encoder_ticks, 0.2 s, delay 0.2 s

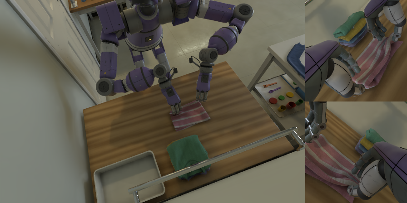R joints 88 30 -74 122 15 -91 74, 509 -13 52, 19 2 -98, 98 9 20, 26, tips 15 27 124, 21 67 125, 4 68 126, -12 68 121. L joints 105 63 -89 128 39 -48 52, 496 125 65, 15 -9 -98, -85 50 -18, 26, tips 15 -26 125, 21 -67 125, 4 -67 125, -12 -68 121. Torso joints 326. Base. Camera 900 -180 872, -50 6 -86, 32 94 -11
3045,2384,1205,3438,2217,1013,2884,26,15,27,124,21,67,125,4,68,126,-12,68,121,3244,2763,1036,3505,2492,1503,2634,26,15,-26,125,21,-67,125,4,-67,125,-12,-68,121,326,0,0,2048

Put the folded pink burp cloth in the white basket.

3068,2394,1230,3443,2281,1034,2837,26,15,26,124,21,68,125,4,67,126,-12,68,121,3244,2763,1036,3505,2491,1503,2634,26,15,-26,125,21,-68,125,4,-67,125,-12,-68,121,327,0,0,2048
